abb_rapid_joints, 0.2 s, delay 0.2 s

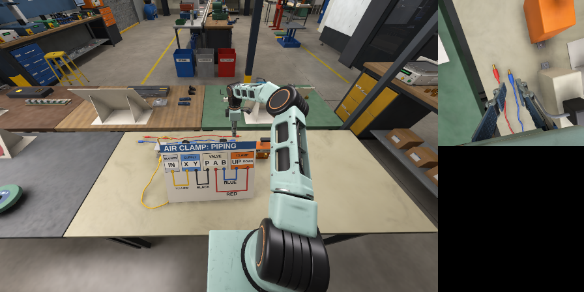R joints 15 68 44 59 -47 69 116, 678 40 91, 0 -6 -100, -100 -1 0, 28. Torso joints 457. Base. Head 0 49. Camera -2 135 730, 66 0 -75, 0 -100 0
MoveAbsJ [14.8,68.2,44.0,59.1,-47.3,69.1,116.0], vmax, fine, tool0;
g_MoveTo 27.9;
Set_torso [456.7];
Set_base [0.0,0.0,0.0];
Set_head [0.0,48.8];

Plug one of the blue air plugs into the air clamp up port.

MoveAbsJ [14.0,72.7,41.2,59.4,-48.2,63.0,116.2], vmax, fine, tool0;
Set_base [-0.2,-0.1,0.0];
Set_head [-0.1,48.7];
